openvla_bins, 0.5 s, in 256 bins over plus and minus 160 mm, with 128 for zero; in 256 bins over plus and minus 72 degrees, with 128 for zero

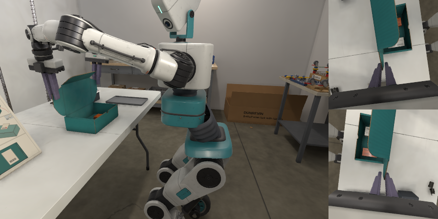R -414 -167 1129, -11 97 20, -97 -15 18, 14. L -487 -59 823, -4 87 49, 97 15 -18, 12. Base. Camera 1157, 2 -94 -33

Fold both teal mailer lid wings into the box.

128 128 128 128 128 128 6 129 128 128 128 128 128 6 128 128 128
